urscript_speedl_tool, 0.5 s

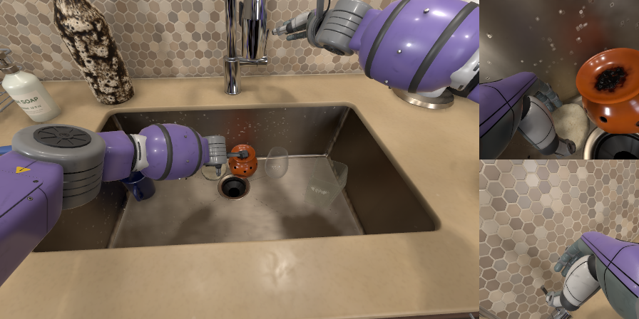R 111 176 610, -70 37 62, 66 0 75, 35, tips 15 22 124, 21 72 125, 4 72 125, -12 72 122. L -81 557 478, -2 100 6, 25 7 -97, 58, tips 15 -10 124, 21 -84 125, 4 -84 125, -12 -84 122. Base. Head 0 48. Camera 613, 0 74 67, 100 0 0

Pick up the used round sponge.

speedl(in_tool([0.000, 0.000, 0.000, 0.00, 0.00, 0.00]), a=5) # right
rq_move(162) # right
set_thumb([0.000, 0.000, 0.000]) # right
set_index([0.000, 0.000, 0.000]) # right
set_middle([0.000, 0.000, 0.000]) # right
set_ring([0.000, 0.000, 0.000]) # right
speedl(in_tool([0.001, 0.003, 0.078, 0.01, 0.00, -0.01]), a=5) # left
rq_move(108) # left
set_thumb([0.000, -0.007, 0.000]) # left
set_index([0.000, 0.006, 0.000]) # left
set_middle([0.000, 0.006, 0.000]) # left
set_ring([0.000, 0.005, 0.000]) # left
set_base([0.000, 0.000, 0.000])
set_head([0.00, 0.00])
